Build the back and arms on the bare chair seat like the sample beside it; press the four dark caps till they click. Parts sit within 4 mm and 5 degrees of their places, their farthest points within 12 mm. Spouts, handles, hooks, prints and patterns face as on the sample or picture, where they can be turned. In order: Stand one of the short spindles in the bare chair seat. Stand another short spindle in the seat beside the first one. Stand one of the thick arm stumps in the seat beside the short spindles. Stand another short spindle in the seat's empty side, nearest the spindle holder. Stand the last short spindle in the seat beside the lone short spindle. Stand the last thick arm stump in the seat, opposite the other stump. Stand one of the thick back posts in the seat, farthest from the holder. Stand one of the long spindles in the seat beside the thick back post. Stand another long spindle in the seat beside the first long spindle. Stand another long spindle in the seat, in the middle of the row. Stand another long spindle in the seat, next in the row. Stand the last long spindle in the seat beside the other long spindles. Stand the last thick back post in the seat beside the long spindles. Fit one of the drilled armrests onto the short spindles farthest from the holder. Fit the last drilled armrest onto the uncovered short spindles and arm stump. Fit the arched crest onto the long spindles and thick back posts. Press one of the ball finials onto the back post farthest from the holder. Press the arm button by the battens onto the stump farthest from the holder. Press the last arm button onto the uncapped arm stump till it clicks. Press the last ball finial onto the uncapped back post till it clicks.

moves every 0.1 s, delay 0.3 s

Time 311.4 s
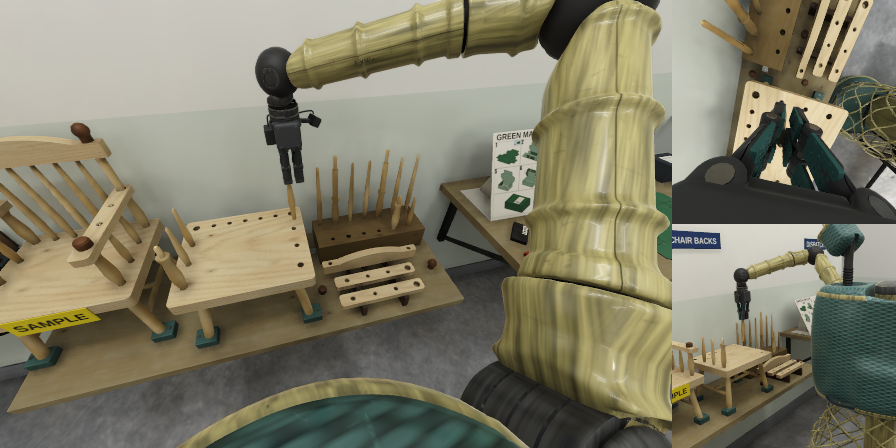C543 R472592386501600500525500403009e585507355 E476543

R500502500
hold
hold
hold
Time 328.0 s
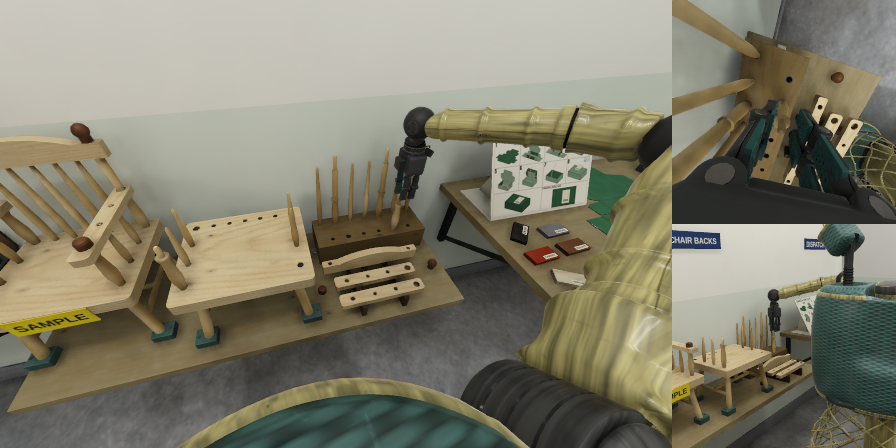C543 R559630424500600500524500403027e641547339 E476543

R500505499
hold
R499500500
R500500500500499500473
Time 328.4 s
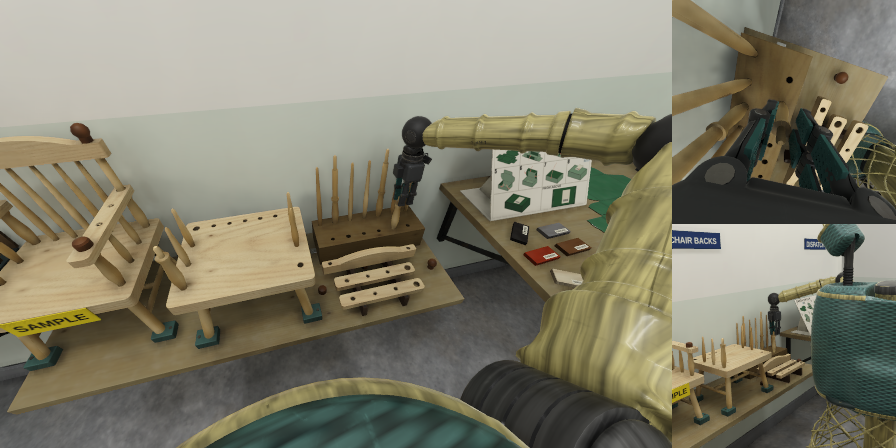C543 R559635424500600500524500403027e640548340 E476543

hold
hold
hold
R499497500
R499488500
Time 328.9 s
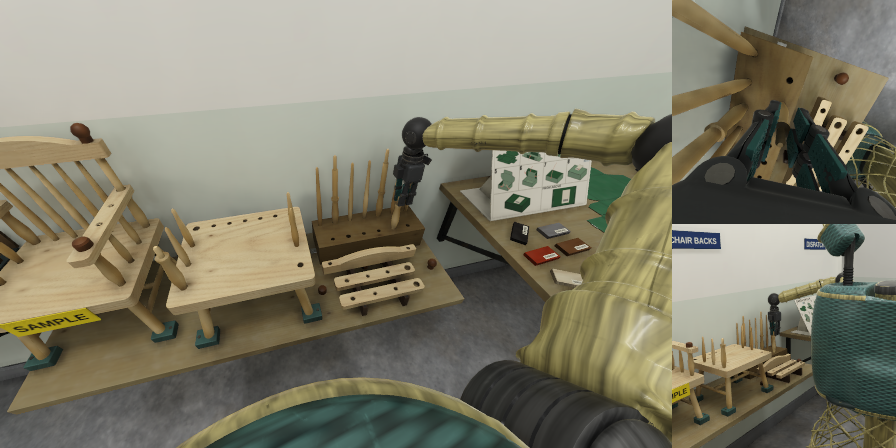C543 R559635424500600500525500403011e640548340 E476543

R498477499
R496465497
R493457493
R485456486
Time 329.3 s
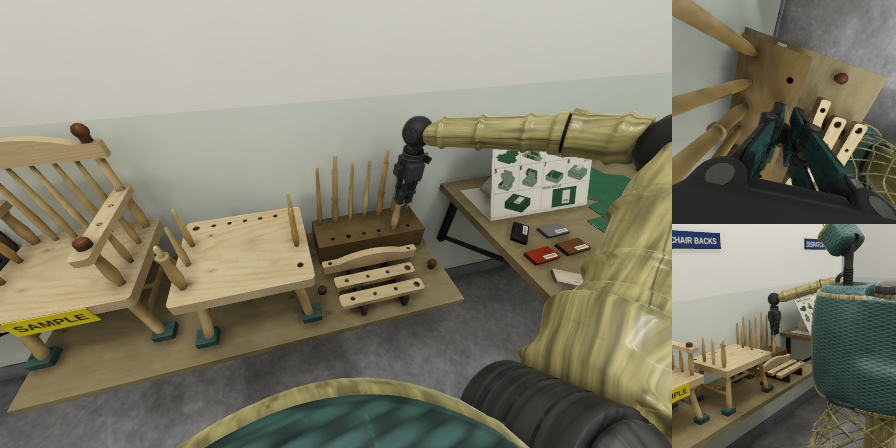C543 R559632424500600500525500403010e640547339 E476543

R476459479e499489497
R470464473
R469468471
R467470470
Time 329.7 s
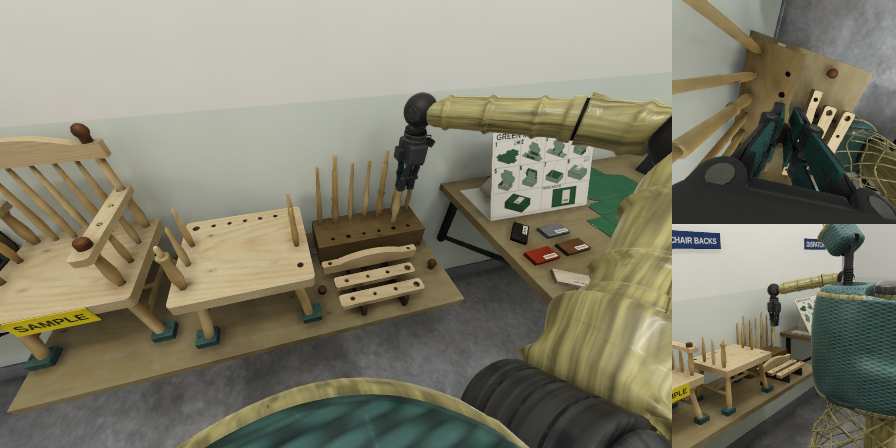C543 R554614419500600501525501403010e641542337 E476543

R465472468
R464475468
R463477467
R462477467
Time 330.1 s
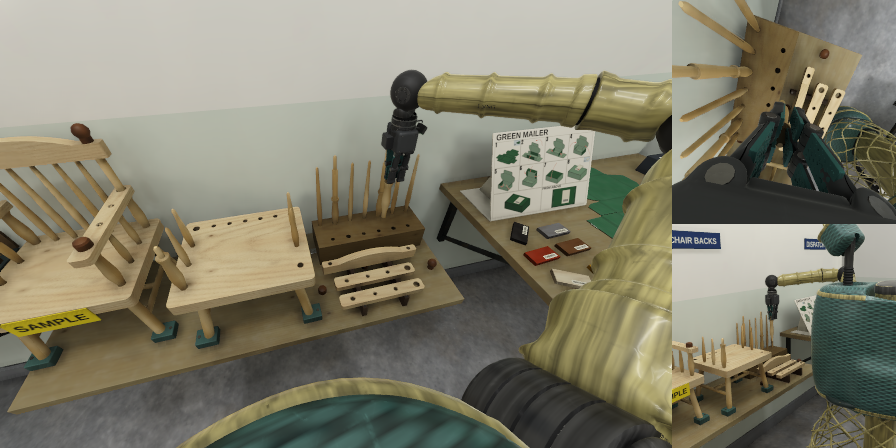C543 R540600406501600501525500403010e638534337 E476543

R462478467
R462480466
R462481466
R462483466500501501500
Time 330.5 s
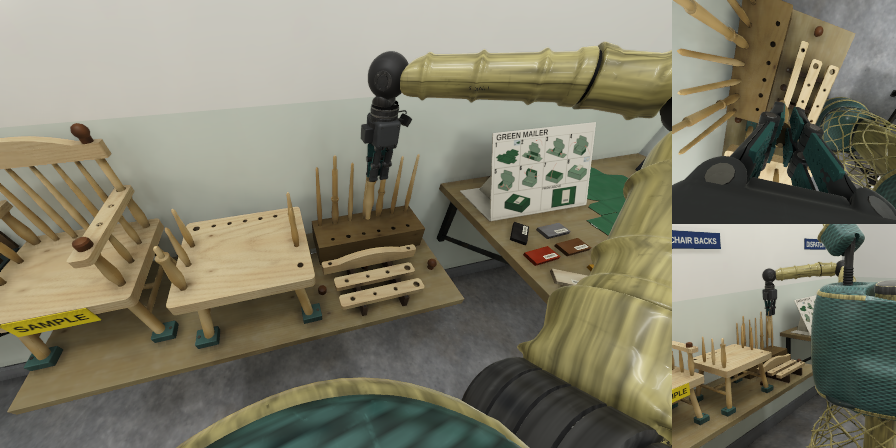C543 R525590392501600500525500403010e631524338 E476543

R461484465
R460486464
R460489464
R460495465
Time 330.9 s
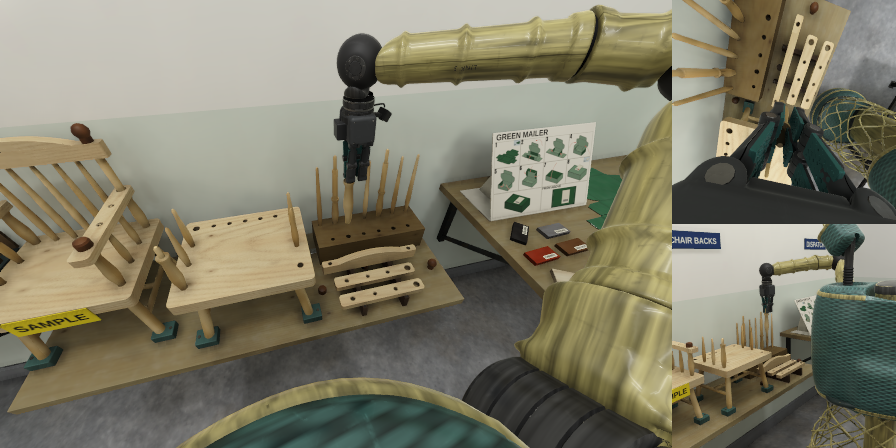C543 R508582377501600501524501403010e621513339 E476543

R461502465
R465515468
R471524474
R482526484
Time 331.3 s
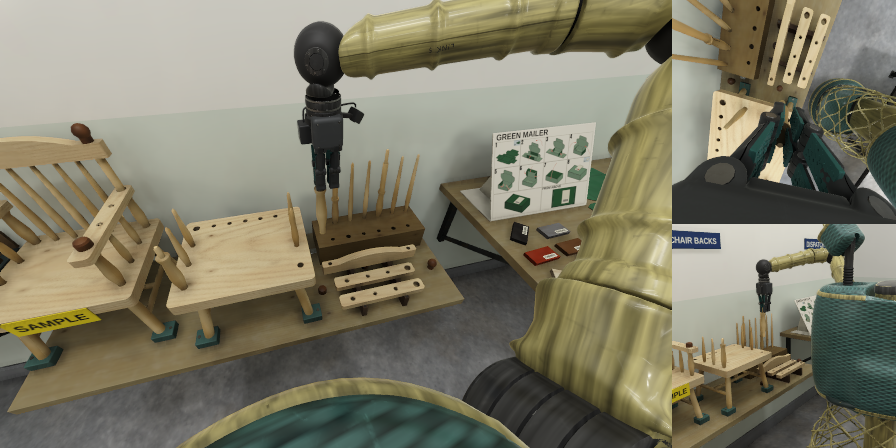C543 R491578361501600501524501403010e606502341 E476543

R492522493
R498515498
R500508499
R499503500
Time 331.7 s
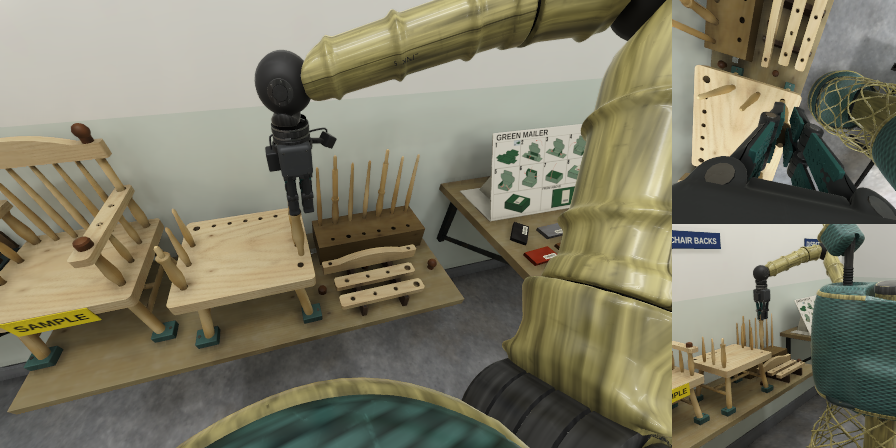C543 R481588352501600501524501403010e597500345 E476543

hold
hold
hold
R500505500
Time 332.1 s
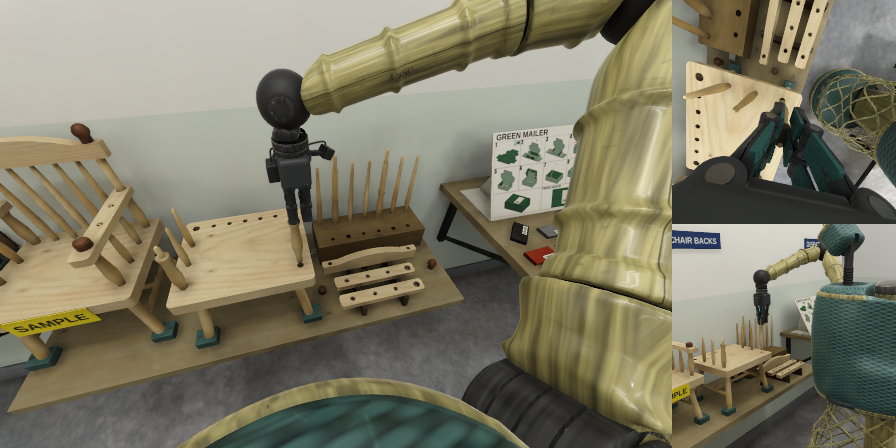C543 R480591351500600500524500403010e596501346 E476543

R501509500e500506505
R500510500
R500510500
R500511500
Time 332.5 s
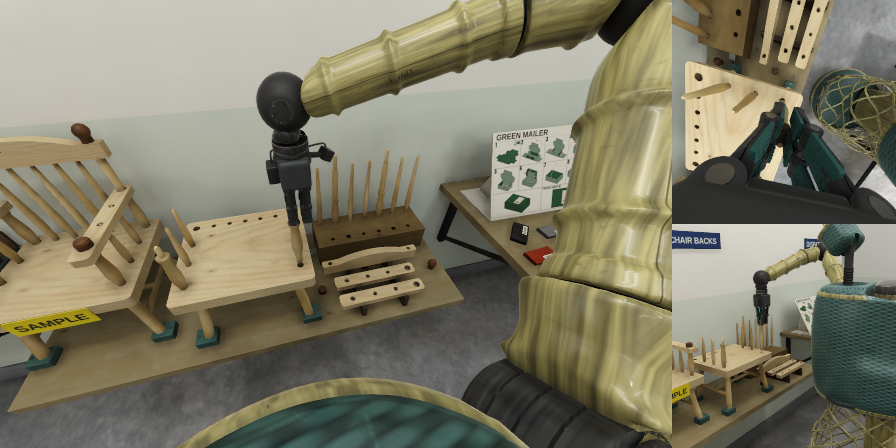C543 R481593352500600501524500403010e596502347 E476543

R500512500
R501518500
R502524501
R502527501
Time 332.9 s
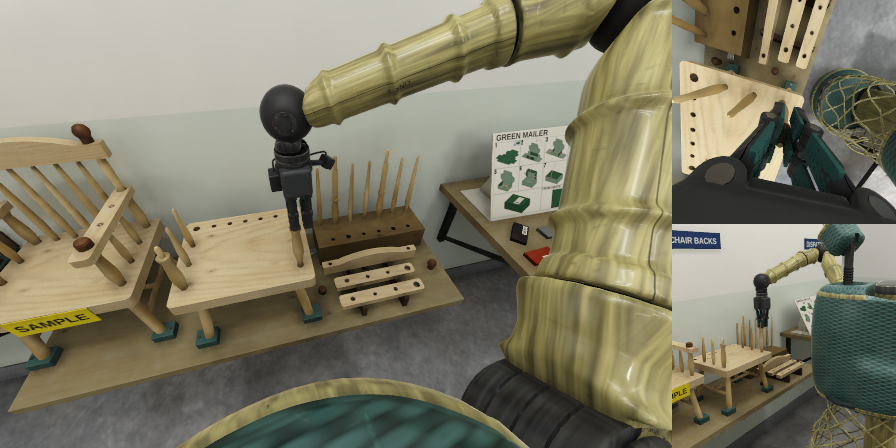C543 R481597352499600501524501403010e596504348 E476543

R502527501
R501523501
hold
hold
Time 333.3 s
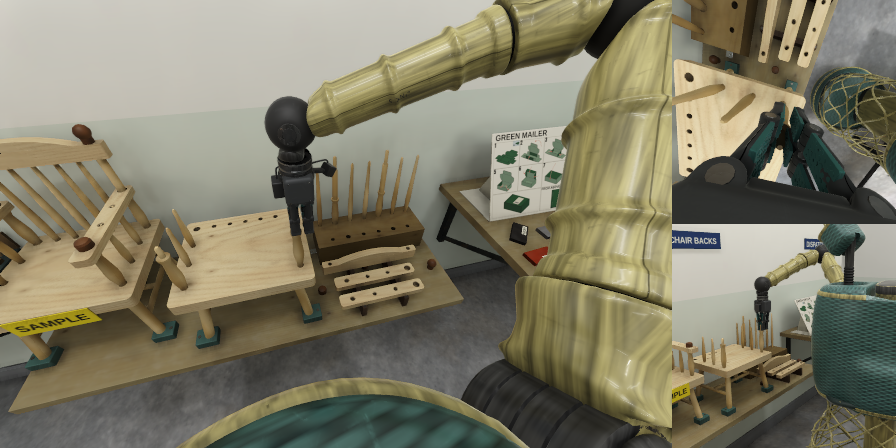C543 R481602352498600501524501403010e596506350 E476543

hold
R500507500
R500502500500500498517
R500501500500500498500
hold
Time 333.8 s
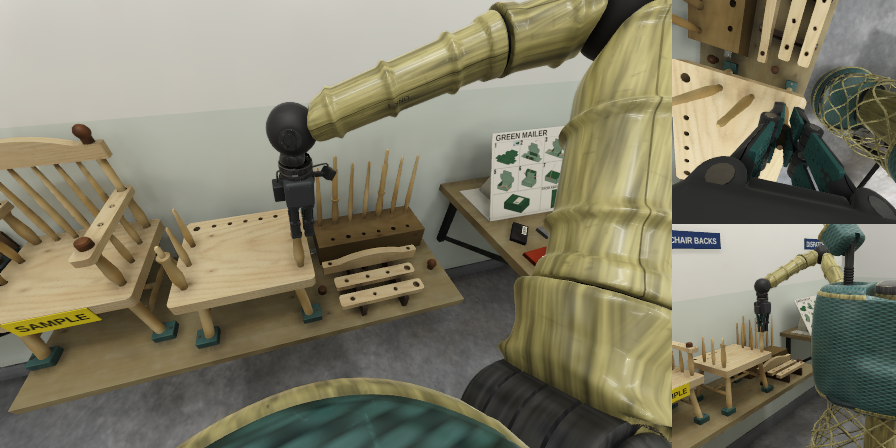C543 R481603352498600500524501403010e596506350 E476543

hold
R500499500
R500490499
R500478499500499500500
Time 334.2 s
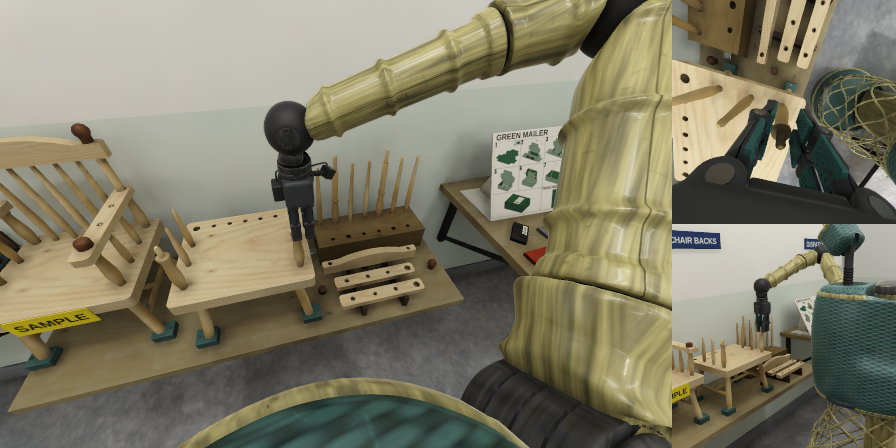C543 R481602352500600500524500403027e595505350 E476543

R499466501500495500500
R500459505500490500500
R502457511500486500500
R504460516500483499500
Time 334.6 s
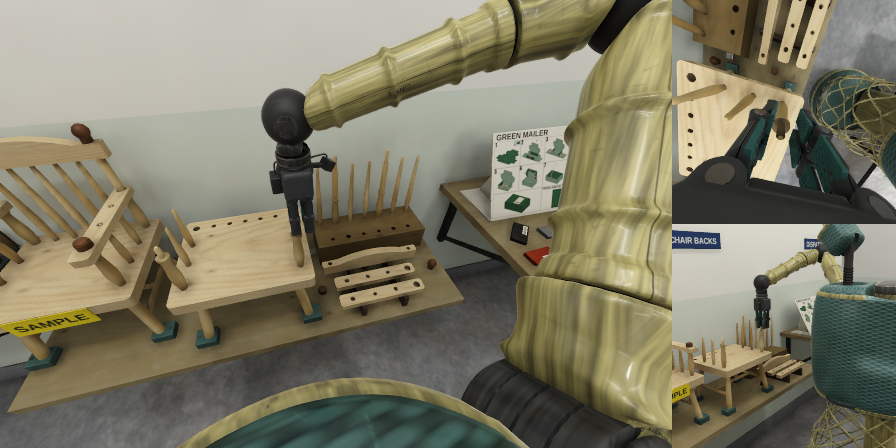C543 R481594352500600500527500404027e597503347 E476543

R506463522500481499500
R507466527500481500500
R508470532500482500500
R509474536500482500500
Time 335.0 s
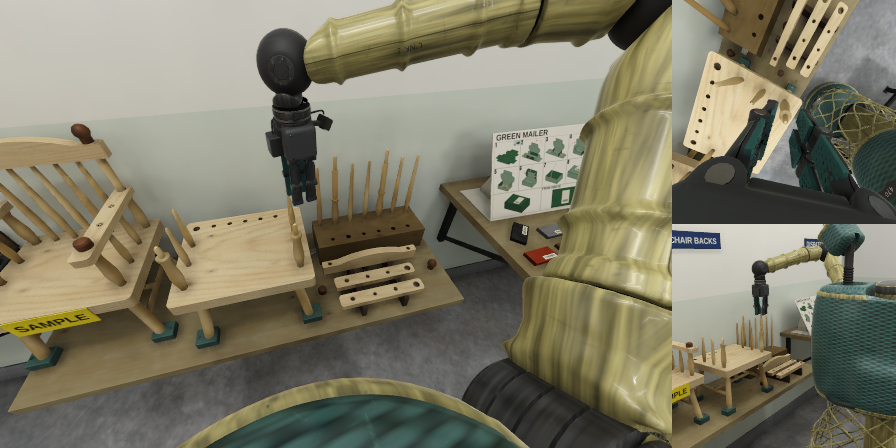C543 R483575359500600500550500414027e602503345 E476543

R509479538500481499500
R510484540500481499500
R511489542501482500500
R512493542501482500500
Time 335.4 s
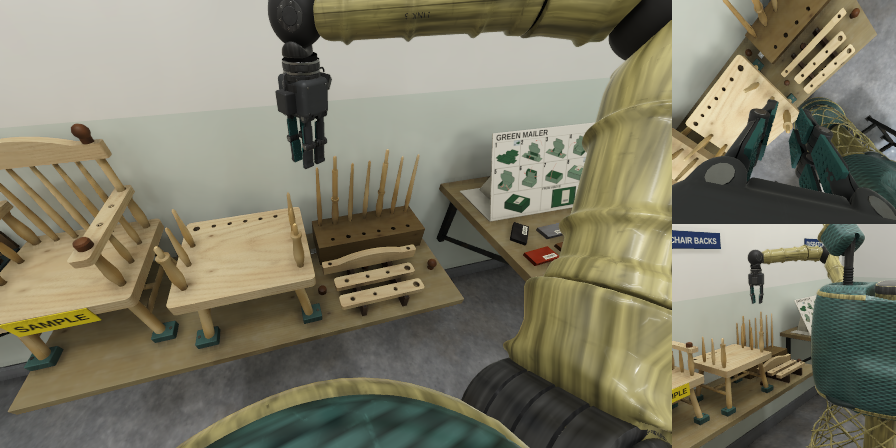C543 R487563374500600500573500431027e604507346 E476543

R511498543501482499500
R509503543501482500500
R509509542501481500500
R511514541500481500500
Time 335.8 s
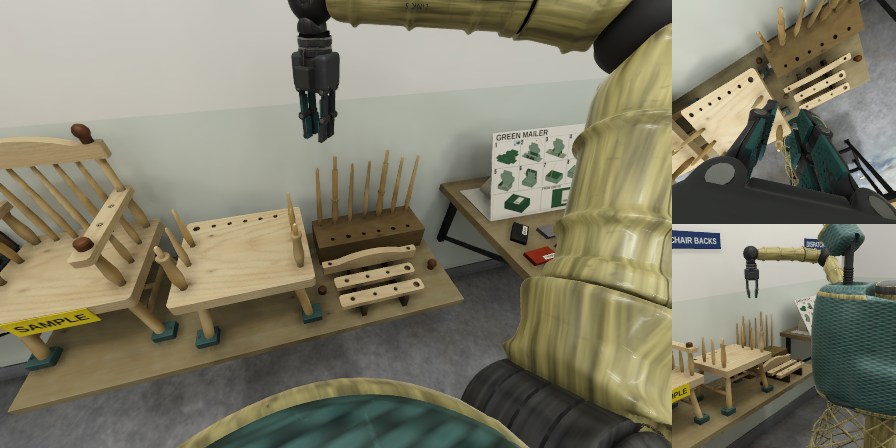C543 R492560393500600500589500454027e604512349 E476543

R511519539501482499500
R509524536501482499500
R507529532501482500500
R507534528501482500500
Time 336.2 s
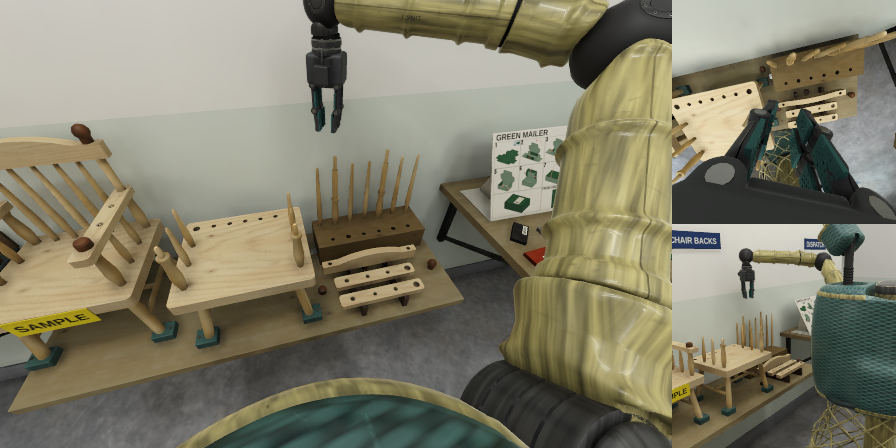C543 R497565411500600499598500481027e602518354 E476543

R506538523501481500500
R504539516501482500500
R502532508501487500500
R500523503501492500500
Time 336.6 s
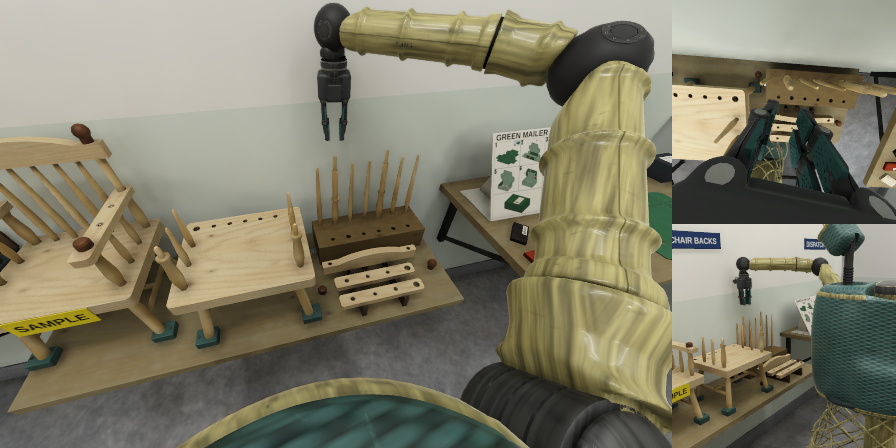C543 R500579424500600500600500510027e601527359 E476543

R499514500500496500500
R499508499
hold
hold
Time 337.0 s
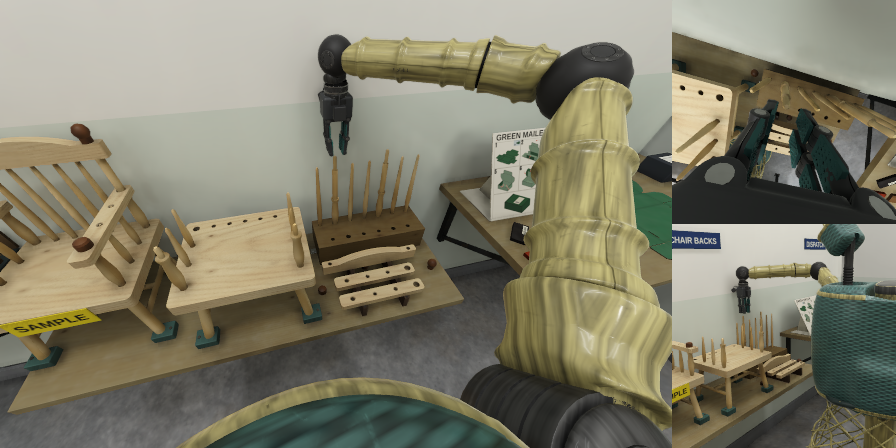C543 R501590427500600500597500524027e602532361 E476543

hold
R500510499501500500500
R500521499
R500527500
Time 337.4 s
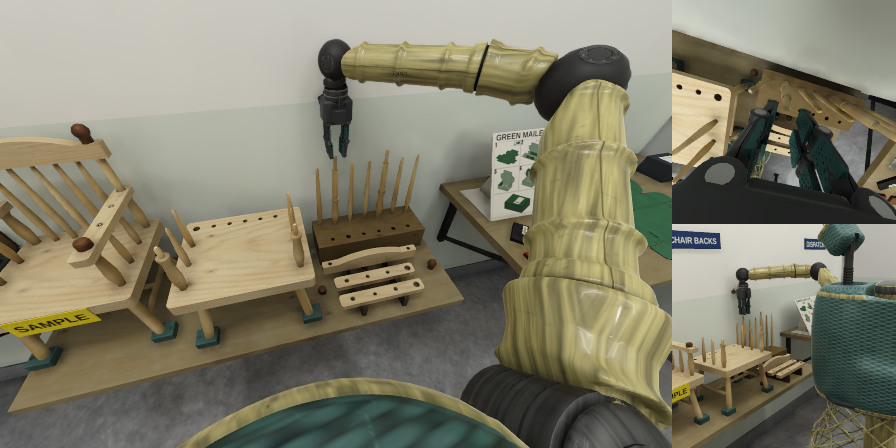C543 R501591427500600500597500524027e602532361 E476543

R499526500
R499521499
R500515499
R500507499
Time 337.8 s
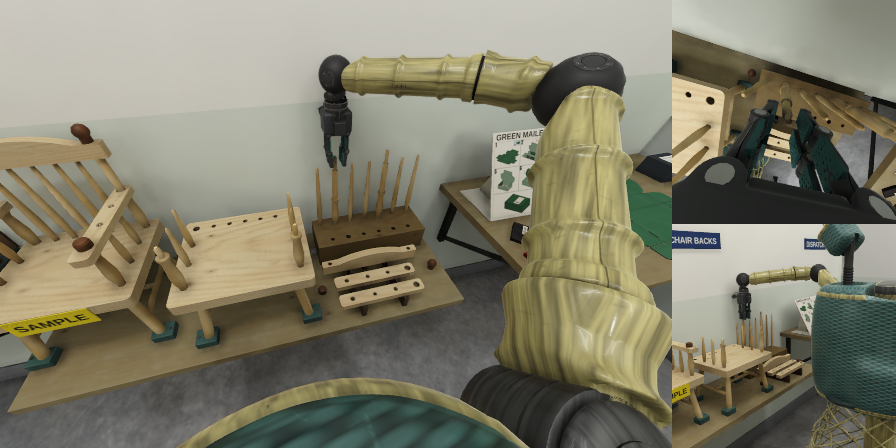C543 R500602427500600500597500524027e602535362 E476543

R500502499
hold
R500499499500500500473
hold
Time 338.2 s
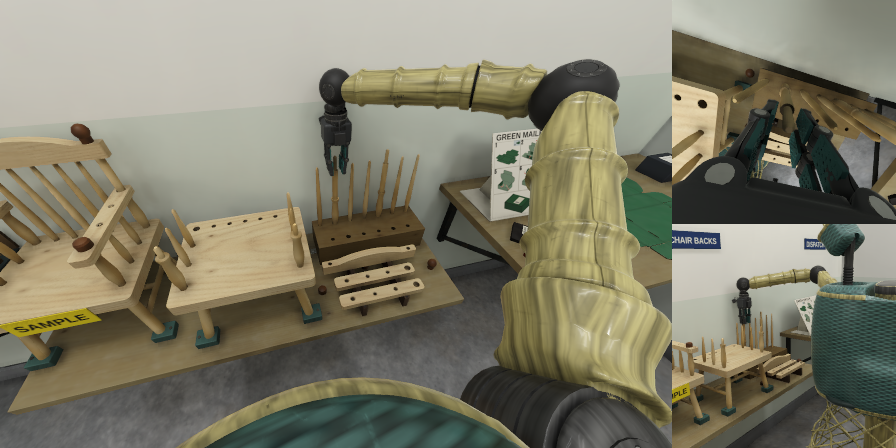C543 R501606427500600501597500524027e603537363 E476543

R499500500
hold
hold
hold
R500494499
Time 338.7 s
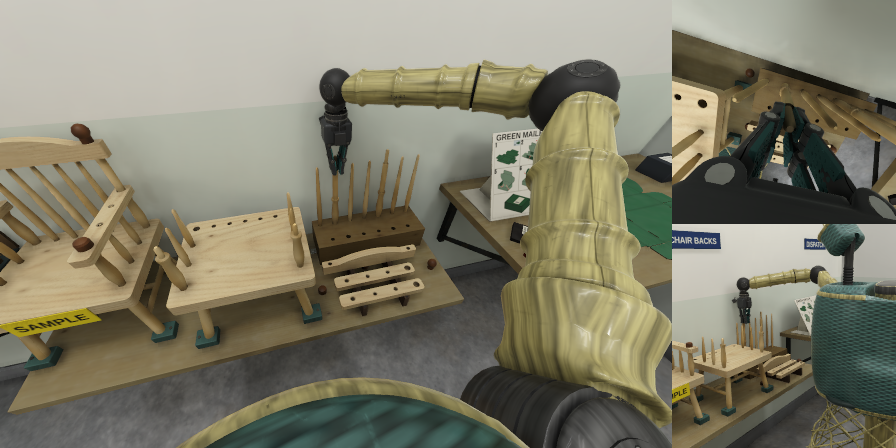C543 R501606427500600500597500524011e602537363 E476543

R500484499
R499472498
R499460496
R498455489
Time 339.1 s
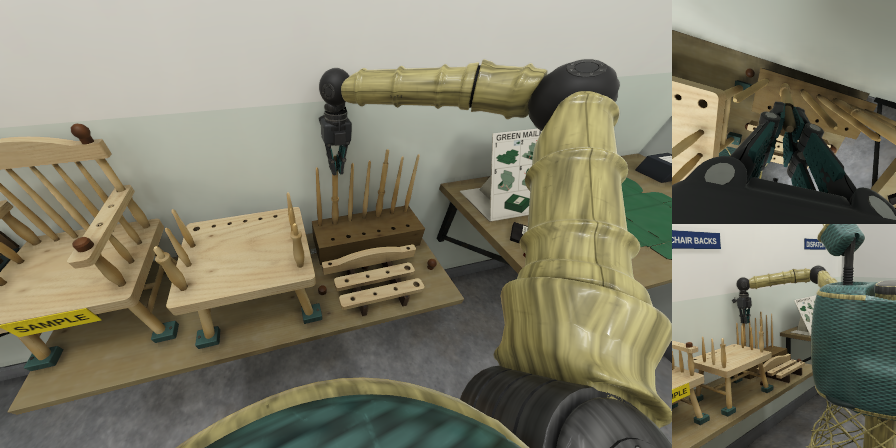C543 R501604426500600500597500524011e603536362 E476543

R496455479e504486492
R491458473
R484461470
R476464470
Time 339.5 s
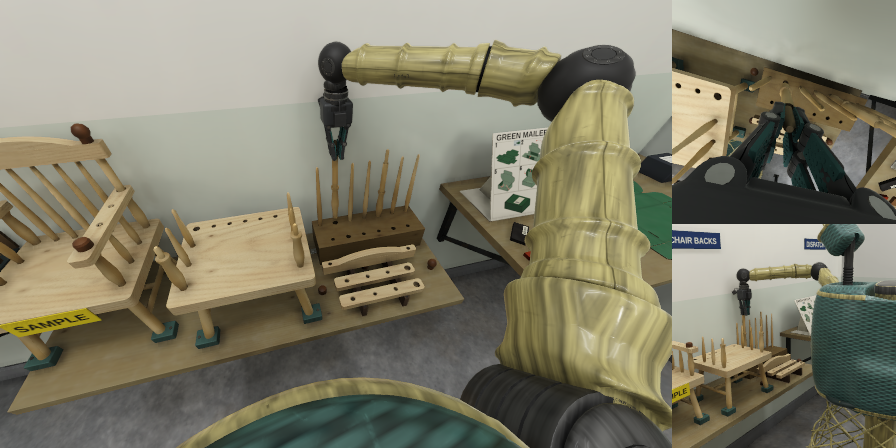C543 R500587423500600501597500524011e604530359 E476543

R470467471
R465469474
R462473478
R458476481
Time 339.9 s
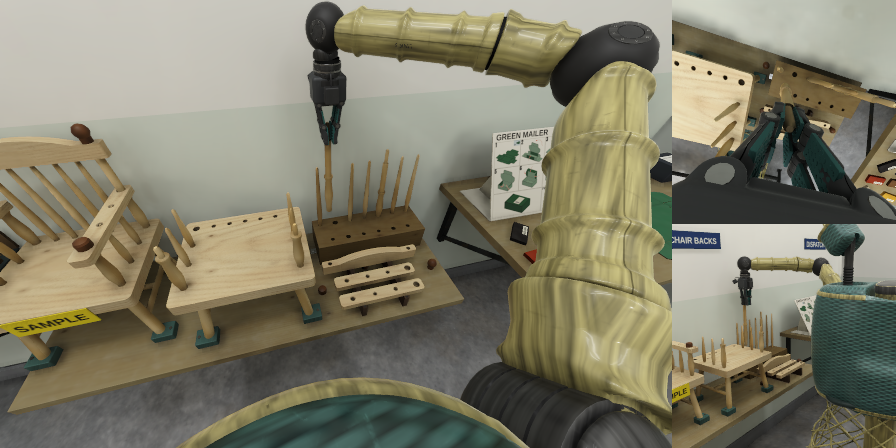C543 R492571410500600501597500524011e599521357 E476543

R456478483
R454480485
R452482486
R450483488
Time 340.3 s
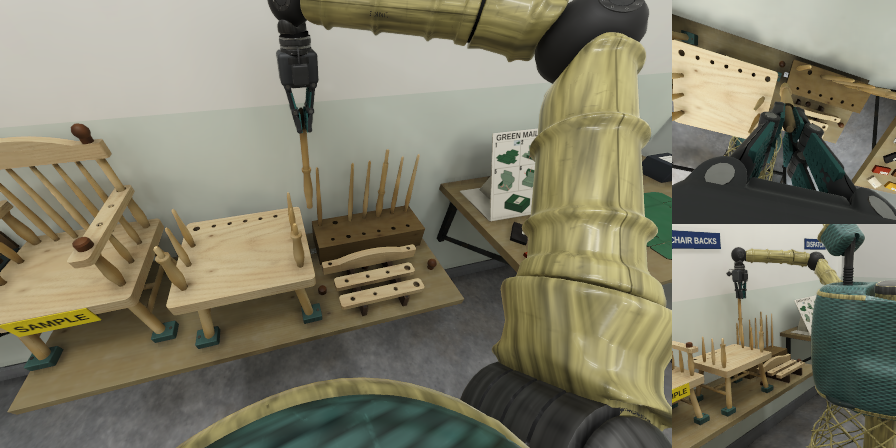C543 R475559400500600500597500524011e585512358 E476543

R450485489
R450488490
R450489490
R450491491
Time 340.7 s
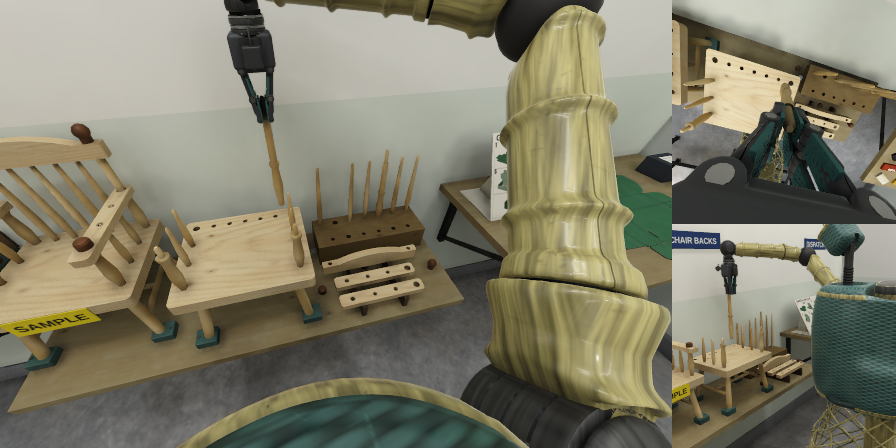C543 R454551395501600500597499524011e565506359 E476543

R449494491
R449498490
R449500489
R450504489
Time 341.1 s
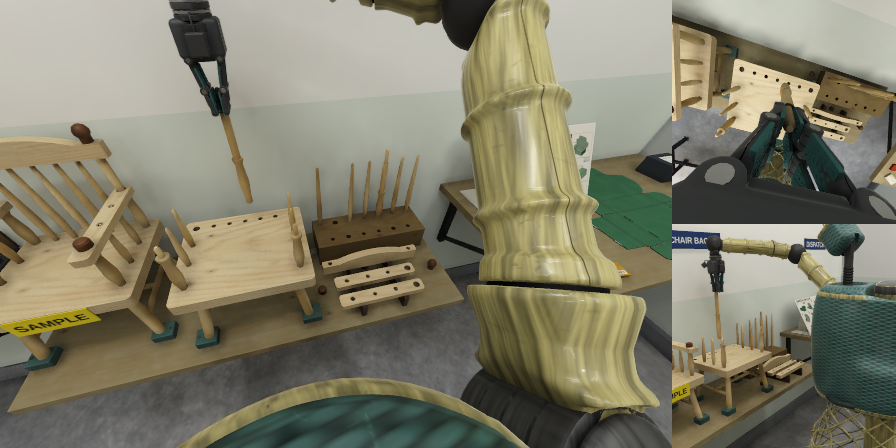C543 R432547391501600500597499524011e544504358 E476543

R451509488
R456518487
R464525488e469508496
R476527491e480508498
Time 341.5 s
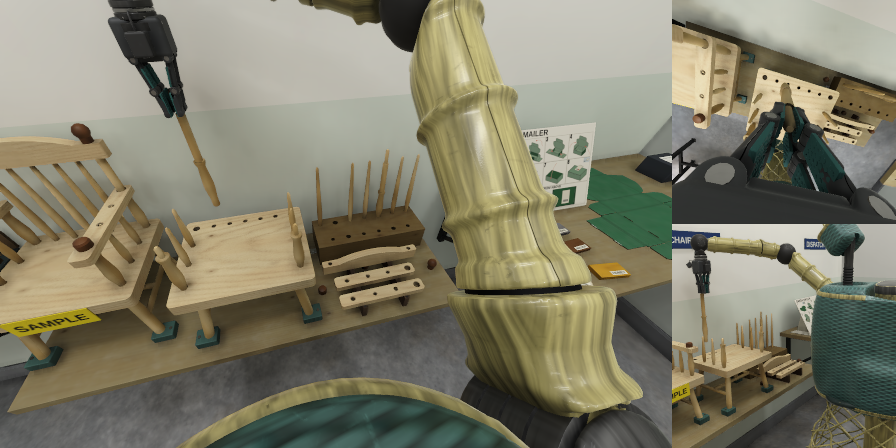C543 R409548386501600500597500524011e522505356 E476543

R489522495
R498516498
R501509499
R500505500
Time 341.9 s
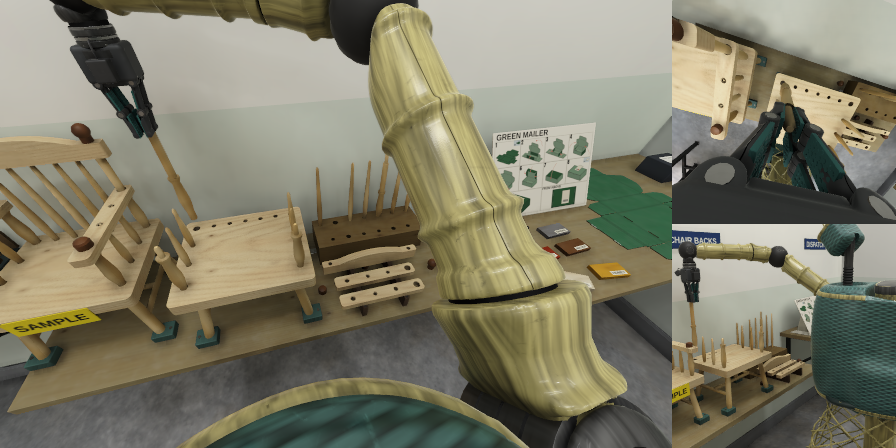C543 R395558381501600500597499524011e512509355 E476543

hold
hold
hold
R501499500
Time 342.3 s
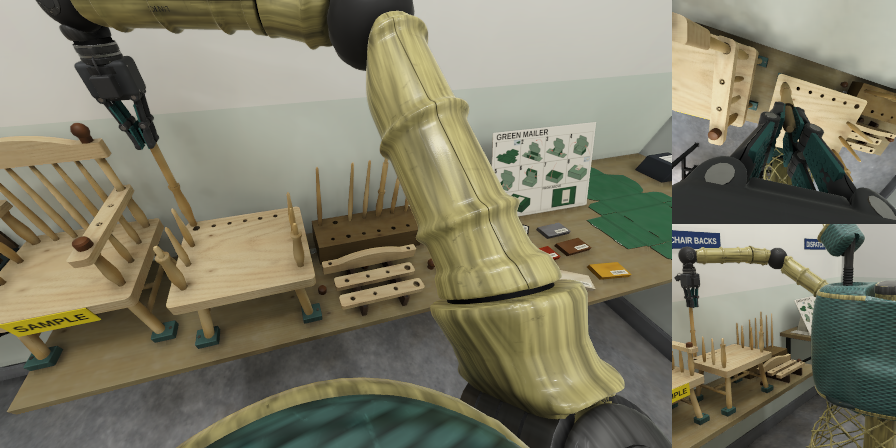C543 R395562381500600500597500524011e513510356 E476543

hold
hold
R501500500
hold
hold
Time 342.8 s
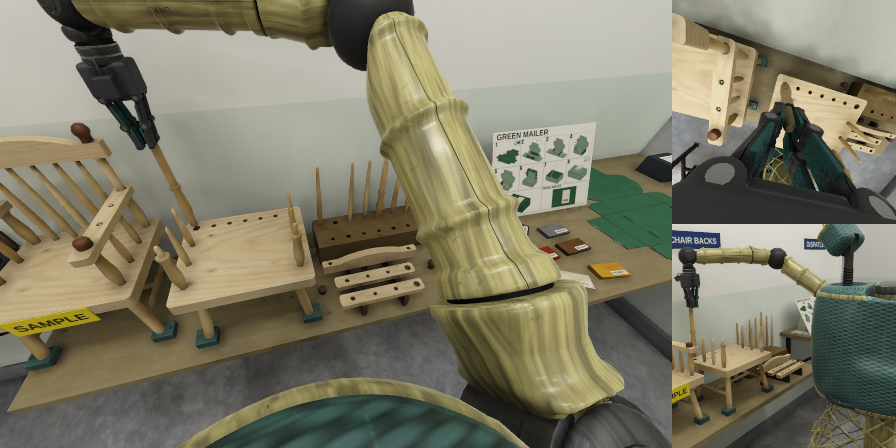C543 R395562381500600500597500524011e513510356 E476543

hold
R499502499
R499505499
R500508499
R500509500
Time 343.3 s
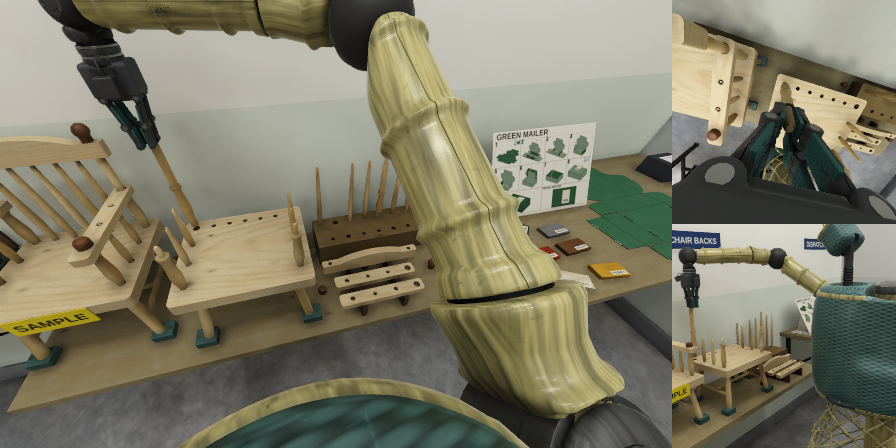C543 R395562381500600500597500524011e513510356 E476543

R499510500
R498512500
R498517500
R498525501
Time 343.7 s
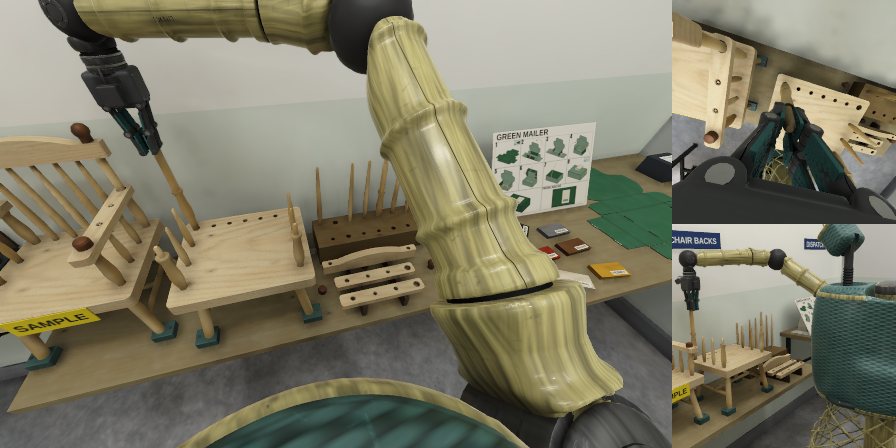C543 R395566381500600500597500524011e513511357 E476543

R499531502
R499534501
R499531501
hold
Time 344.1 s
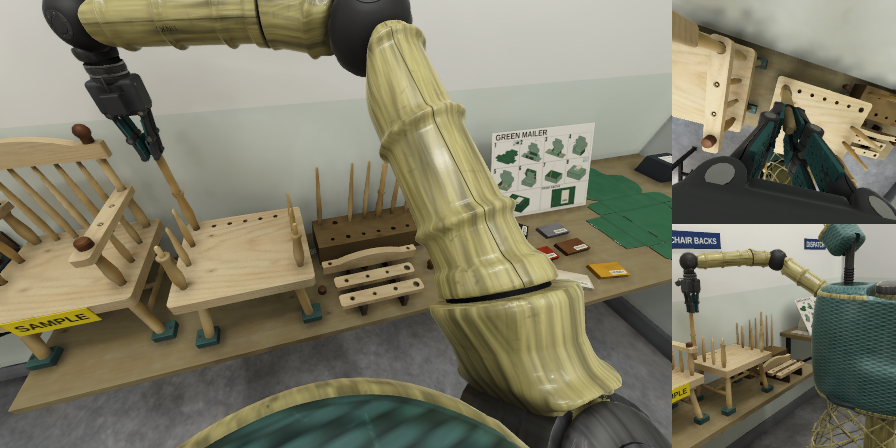C543 R394569381499600502597500524011e513513359 E476543

hold
hold
R500526501
R500531502
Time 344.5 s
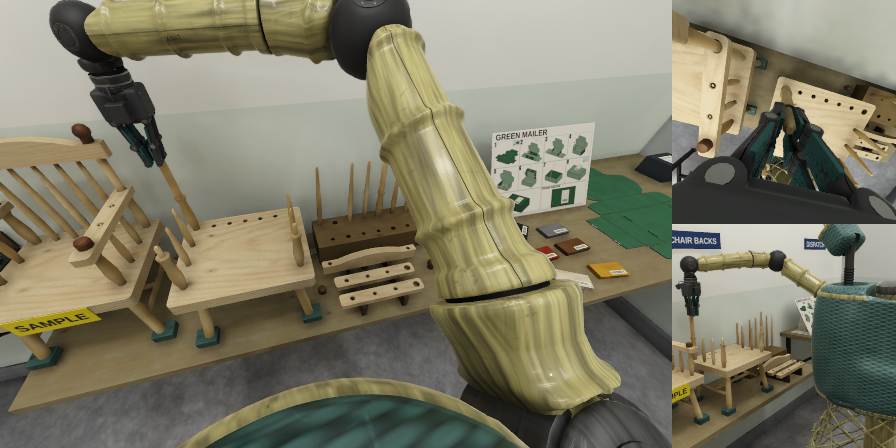C543 R394572381499600503597500524010e513513359 E476543

R499529502
R498502502500500500500
hold
R499502501
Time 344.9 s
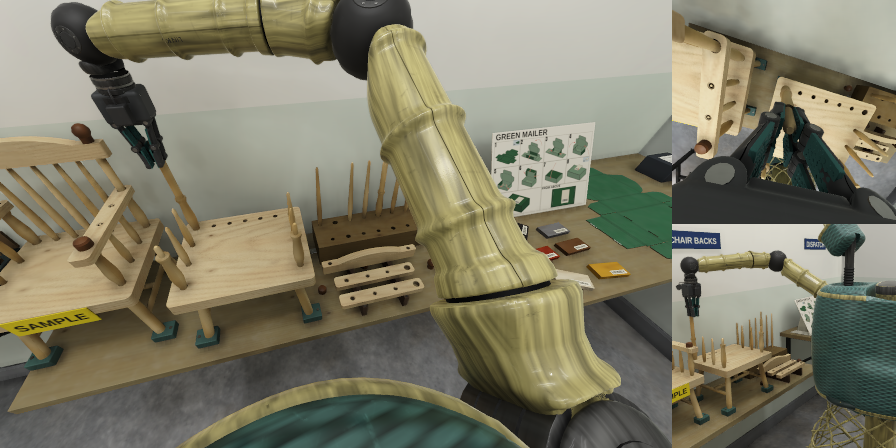C543 R394573381499600503597500524010e513514359 E476543

hold
hold
R500503500
R501503500500500500516
